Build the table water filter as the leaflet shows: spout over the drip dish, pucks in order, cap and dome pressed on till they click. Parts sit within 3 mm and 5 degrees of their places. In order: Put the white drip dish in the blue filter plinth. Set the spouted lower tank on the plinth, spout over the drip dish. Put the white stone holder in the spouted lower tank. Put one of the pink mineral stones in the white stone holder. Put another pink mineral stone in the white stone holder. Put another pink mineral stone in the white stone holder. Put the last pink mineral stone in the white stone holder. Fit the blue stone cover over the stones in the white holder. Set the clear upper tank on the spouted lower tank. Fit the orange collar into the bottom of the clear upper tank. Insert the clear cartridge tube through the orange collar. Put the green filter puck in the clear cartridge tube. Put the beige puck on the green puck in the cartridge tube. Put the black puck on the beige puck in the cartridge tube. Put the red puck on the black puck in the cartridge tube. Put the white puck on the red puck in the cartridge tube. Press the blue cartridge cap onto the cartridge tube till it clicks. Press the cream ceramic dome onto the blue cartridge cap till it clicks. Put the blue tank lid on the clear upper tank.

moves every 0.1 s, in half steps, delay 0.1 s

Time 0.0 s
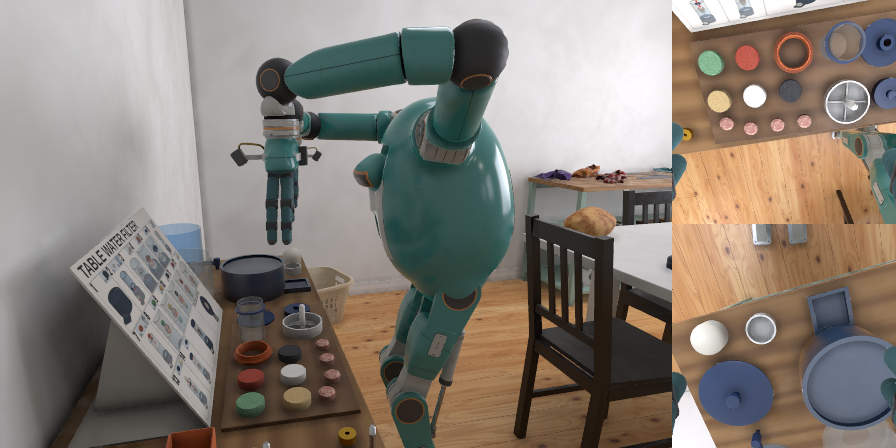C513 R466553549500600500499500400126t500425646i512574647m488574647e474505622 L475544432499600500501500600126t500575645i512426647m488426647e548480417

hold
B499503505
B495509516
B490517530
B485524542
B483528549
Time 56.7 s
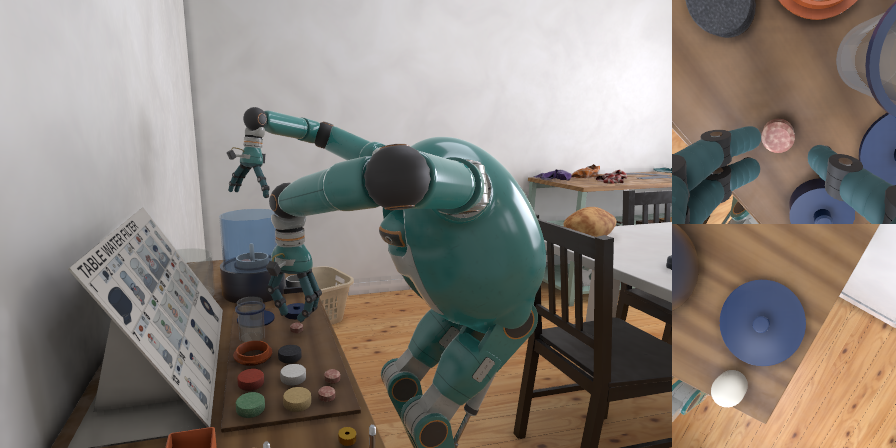C513 R428556589488599488431500573126t500406633i512593635m488593634e487513646 L475599461500600500410500544031t500525645i512477647m488477646e520523405

L500500500
hold
Li500501500
L501502502498500501500t500497499i500503499m500502500
L501508502t500498500i500501500
L503522501t500497500i500502500
L502534499t500501500i500499500m500499500
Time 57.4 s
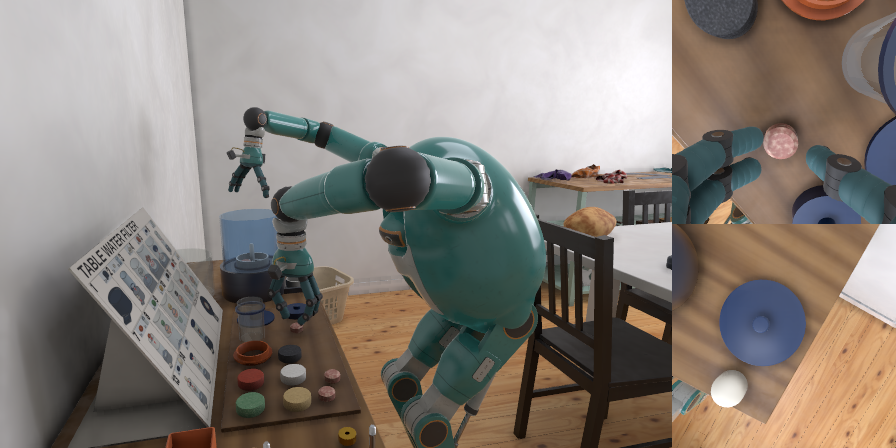C513 R428556589488599488431500573126t500406633i512593635m488593634e487513646 L475600462500600500410500544027t500523645i512478646m488478646e519524405

L500526500t500501500i500499500m500500501
Li500499500
hold
Lt500497500i500504500m500505499
Lt500496500i500505500m500506499
Li500505500m500506500
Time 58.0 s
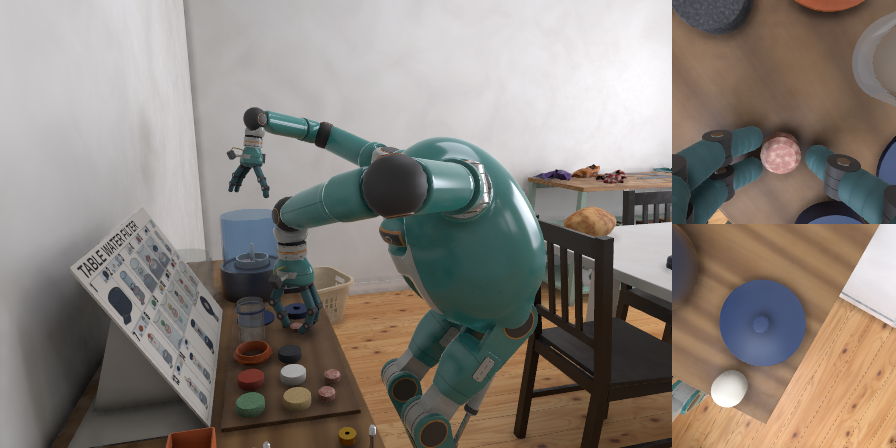C513 R428556589488599488431500573126t500406633i512593635m488593634e487513646 L475604462500600500410500544025t500522645i512479647m488480647e519525405

Lt500496500i500505500m500505500
Lt500499500i500501500m500501500
Lt500495498i500503498m500503498
Lt500492497i500505498m500505497
hold
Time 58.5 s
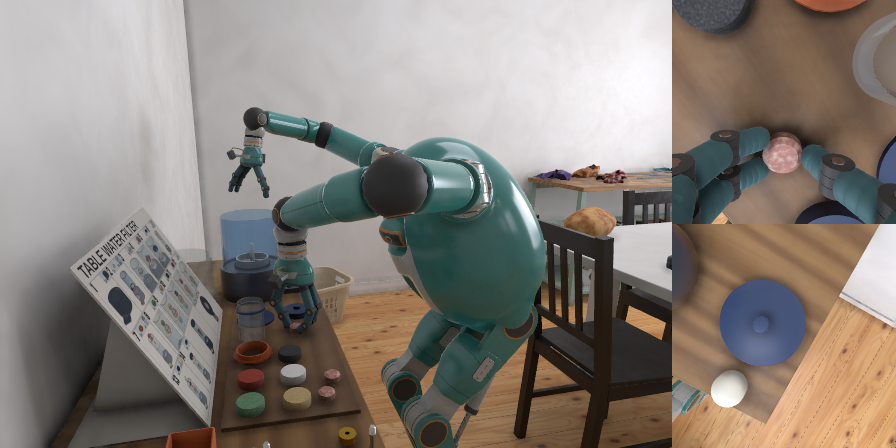C513 R428556589488599488431500573126t500406633i512593635m488593634e487513646 L475604462500600500410500544019t500519645i512483646m488483646e519525405

hold
Lt500495499i500504499m500504499
hold
hold
Lt500495498
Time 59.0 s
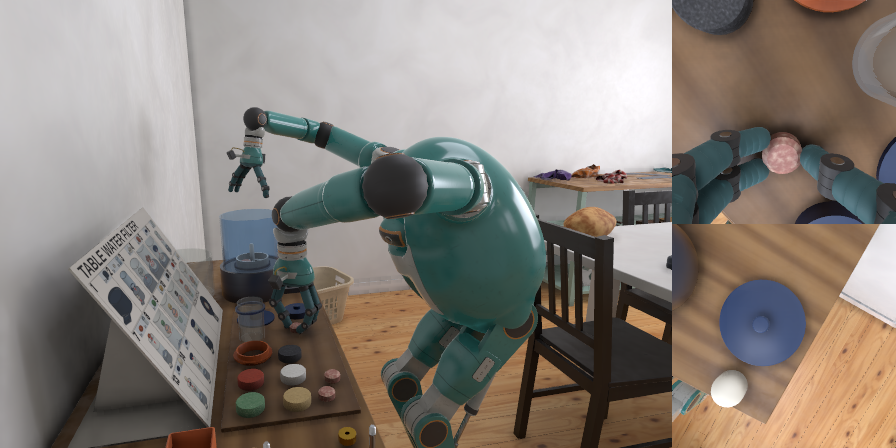C513 R428556589488599488431500573126t500406633i512593635m488593634e487513646 L475604462500600500410500544019t500519645i512483646m488483646e519525405

hold
L502500499
hold
hold
hold
L495478507
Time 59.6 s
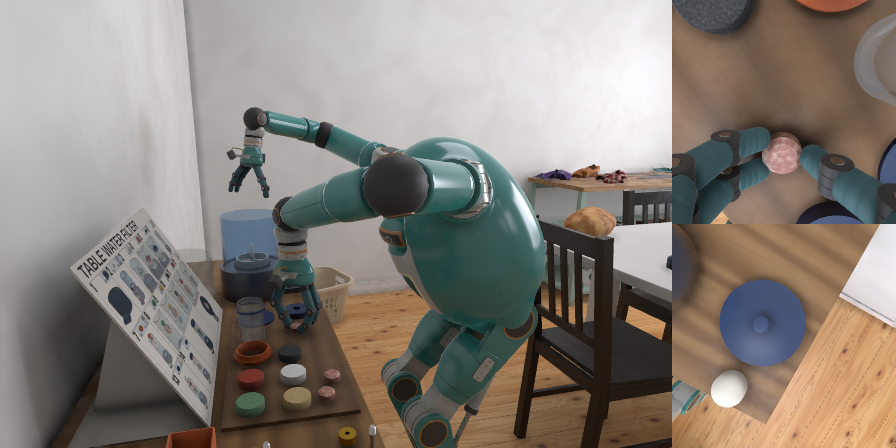C513 R428556589488599488431500573126t500406633i512593635m488593634e487513646 L475604461500600500410500544019t500519645i512483646m488483646e519525405

L491454518
L482432536e479468520
Re502492499 L475422549e468462530
L471416558500502500500
L472420559
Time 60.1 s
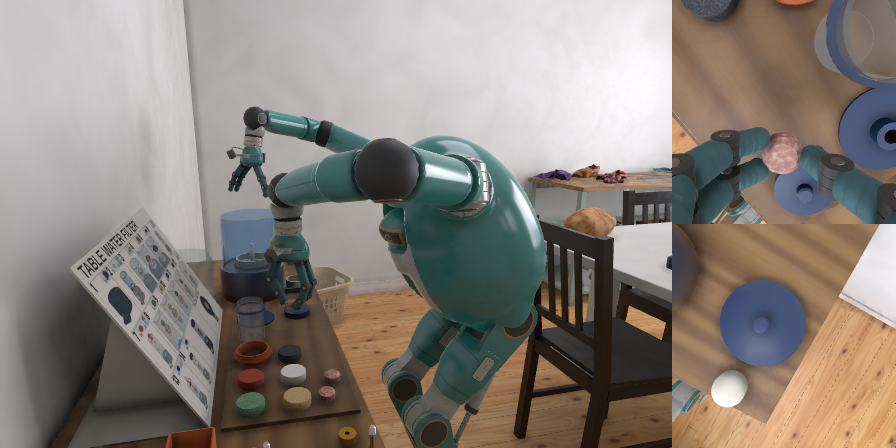C513 R428557589488599488431500573126t500406633i512593635m488593634e487512646 L471589470500600500410500544019t500519645i512483646m488483646e513518411

L471416562
L471420562
L471422562
L471422562e467458558
L470424565
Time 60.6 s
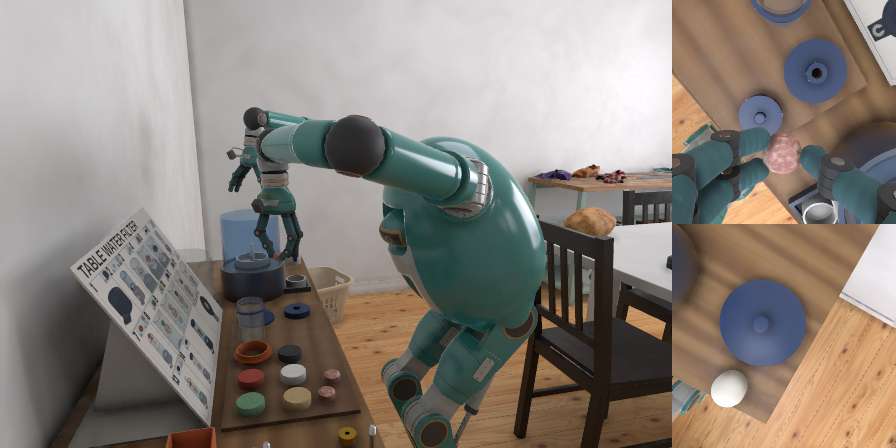C513 R428556589488599488431500573126t500406633i512593635m488593634e487512646 L464567486500600499410500545019t500519645i512483646m488483646e502508425

L467426566
L467432571500502500500
L465440576
L461454583
L459472586
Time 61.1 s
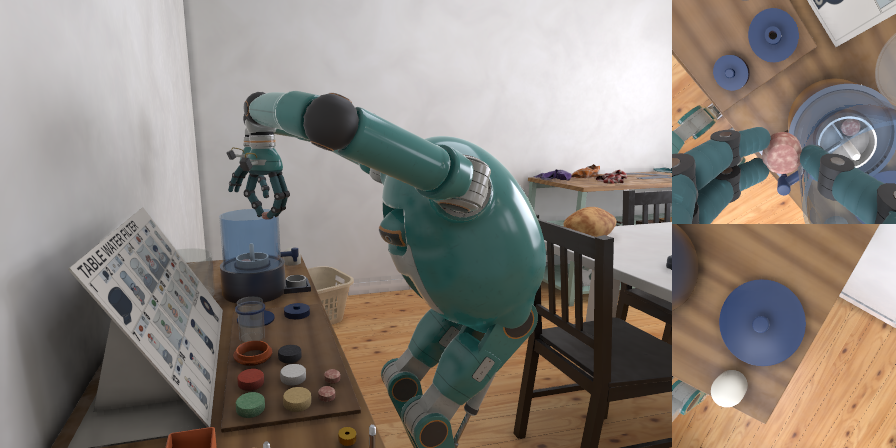C513 R428556589488599488431500573126t500406633i512593635m488593634e487512646 L455549505500600499411501545019t500519645i512483646m488483646e493501446

L459502586501500502500t500493498m500505499
L462534580i500505499m500506499
L470566560t500492497m500506498
L482588539i500506498m500507498
L490600521t500492497
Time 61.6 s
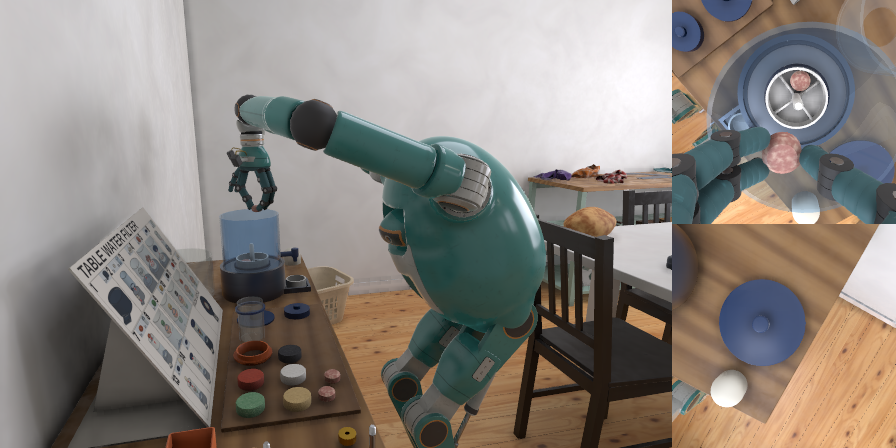C513 R428557589488599488431500573126t500406633i512593635m488593634e487512646 L446557526501600500411501545019t500519645i512483647m488483646e486507464

L496600509t500493498m500506498e487542497
L499584503t500495499i500504499m500505499
L502562499t500494498
L502534499t500494498
L500512500500502500500
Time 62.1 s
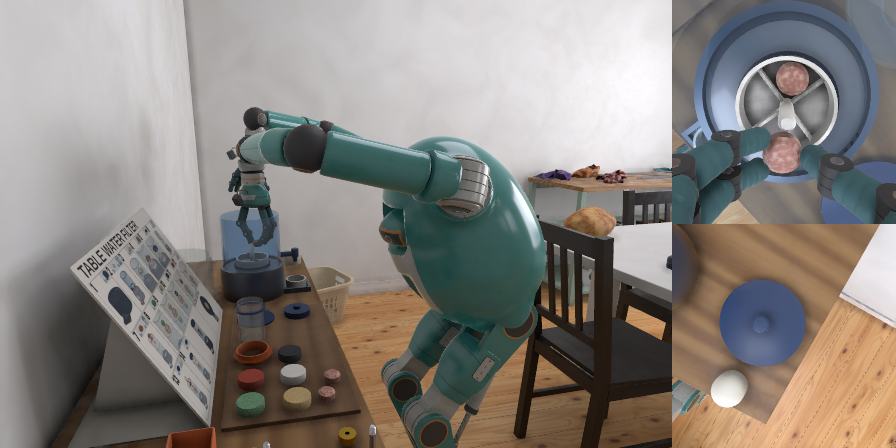C513 R428556589488599488431500573126t500406633i512593635m488593634e488512646 L445578527500600500411500545019t500519645i512483646m488483647e483516464

hold
L500498500
hold
hold
hold
L500498500
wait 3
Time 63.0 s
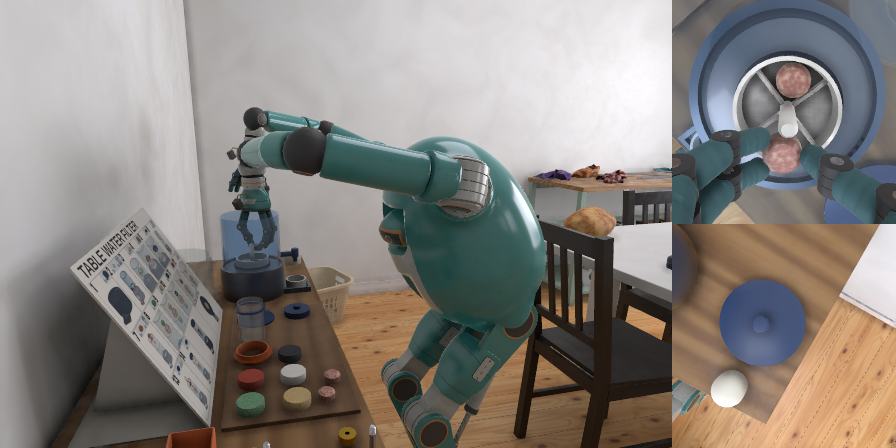C513 R428556589488599488431500573126t500406633i512593635m488593634e488512646 L445578528500600500411500546019t500519645i512483647m488483647e484516464

L500504500
L502508499
L502512499
L500514500
L500516500
L500514500t500496498i500503499m500504498
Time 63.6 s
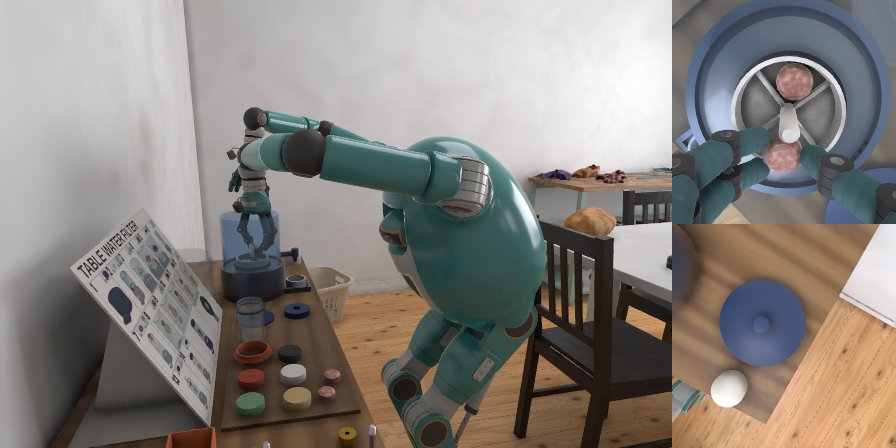C513 R428556589488599488431500573126t500406633i512593635m488593634e488512646 L445581528500600500411500546019t500519645i512483647m488483647e483518464

L500508500t500499500i500501500m500501500
Lt500501500i500499500m500499500
Lt500502500i500498500m500498500
Lt500503500i500496500m500496500
Li500497500
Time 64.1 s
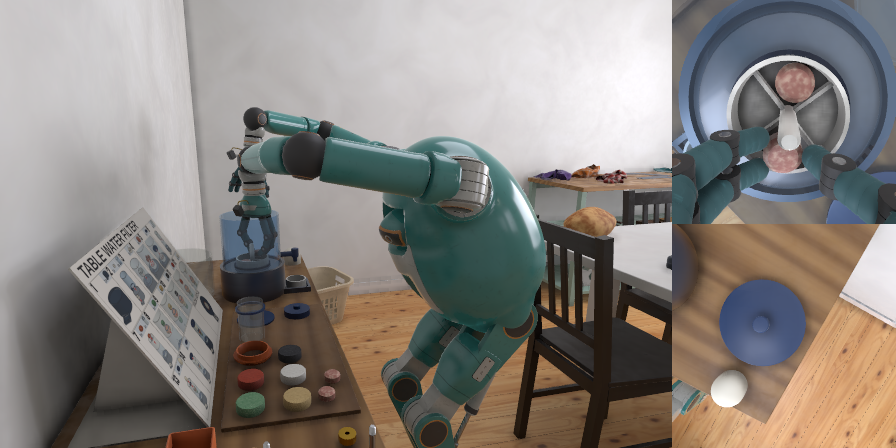C513 R428556589488599488431500573126t500406633i512593635m488593634e488512646 L445582528500600500411500546023t500521645i512482647m488482647e483518464

Lt500501500
hold
Lt500499500
hold
Lm500499500
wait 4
L500502500
hold
hold
L501476502
L501446502m500500501
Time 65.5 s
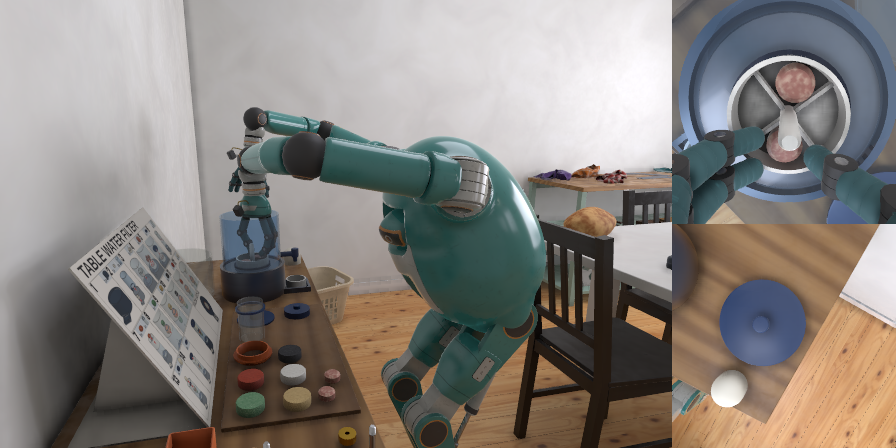C513 R428557589488599488431500573126t500406633i512593635m488593634e488512646 L445581528500600500411500546026t500522645i512479647m488479647e483517464

L500416500t500501500i500499500m500499500
L501400497
L504392494
L506394486t500502500i500498500m500498500
L515408463
